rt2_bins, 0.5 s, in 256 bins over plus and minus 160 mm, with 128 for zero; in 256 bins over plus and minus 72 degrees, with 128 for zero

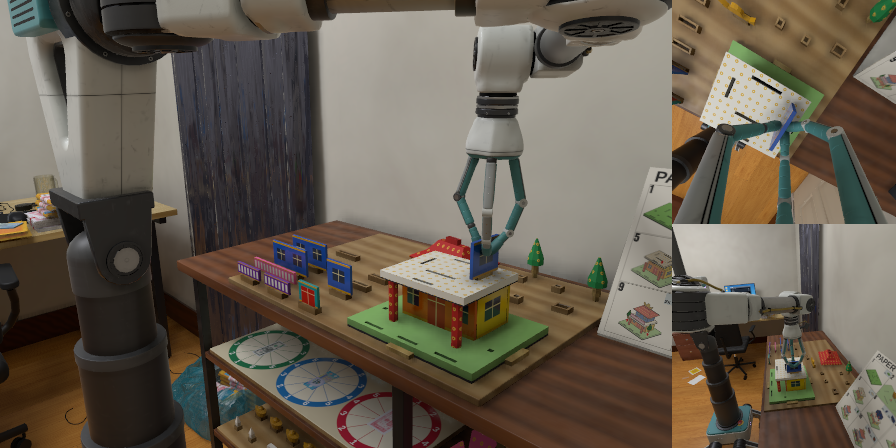R 488 -271 168, -1 3 -100, -1 -100 -3, 3, tips 0 -10 199, 5 4 199, -5 4 199. Base. Camera -213 -733 432, 63 74 -26, 75 -65 -4

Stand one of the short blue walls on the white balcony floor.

0 128 128 127 128 128 128 225 128 116 131 143 137 132 114 136 132 128 128 128
